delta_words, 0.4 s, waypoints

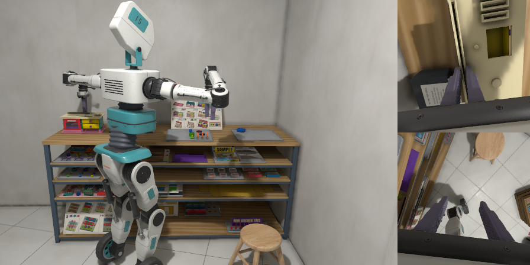R 72 325 1600, 0 100 0, 36 0 -93, 70. L -881 427 2153, 0 100 0, 9 0 -100, 12. Base. Camera 565, 1 26 97, 100 -2 0

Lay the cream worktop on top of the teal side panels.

R right 1 near 1 L up 1 tipaway 0 open 15 B500500500
